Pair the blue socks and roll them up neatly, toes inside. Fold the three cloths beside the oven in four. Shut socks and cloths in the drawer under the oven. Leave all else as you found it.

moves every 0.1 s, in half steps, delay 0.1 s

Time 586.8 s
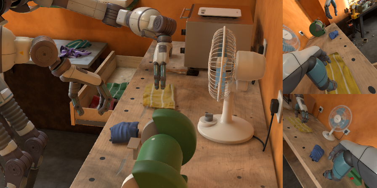C524 R456642545508600500598492520043t521526653i530590655m506590655e314574519 L519665664499600498506502600074t521489653i530395655m505395655e464622783

R464506449e461500511 L498514496500508498500
R466508453502498500500e463496509 L498512496500504500500
R468508457502496500500 L500510498
R473504460 L502502498
R475512464500498500500
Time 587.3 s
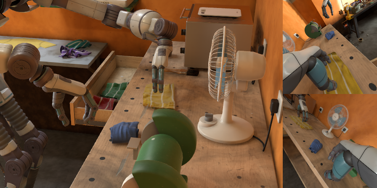C524 R447643532509600502597491523043t521526653i530590655m506590655e305574521 L519668663500600499511501599074t521489653i530395655m505395655e464622781

R479506468500498500500
R482504473
R489502485500498500500
hold
hold
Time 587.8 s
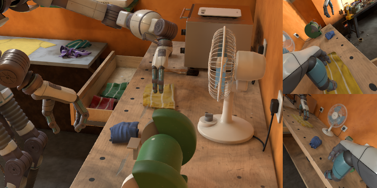C524 R442645525509600502597491525043t521526653i530590655m506590655e302574523 L519668663500600499511501599074t521489653i530395655m505395655e464622781

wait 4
R500500502
hold
hold
hold
L500506500
